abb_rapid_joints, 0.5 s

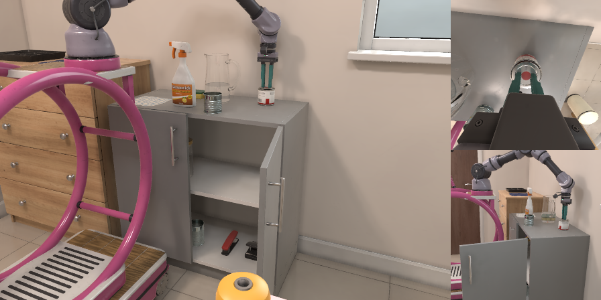R joints 32 62 -11 72 -1 56 -61, 778 -535 887, 0 0 -100, 0 -100 0, 20. Camera -766 -1034 1172, 86 39 -34, 41 -91 0
MoveAbsJ [32.0,61.8,-11.3,71.7,-1.2,55.8,-61.4], vmax, fine, tool0;
g_MoveTo 19.8;

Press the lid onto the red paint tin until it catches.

MoveAbsJ [33.6,56.4,-8.8,80.9,5.1,43.3,-58.9], vmax, fine, tool0;
g_MoveTo 59.8;
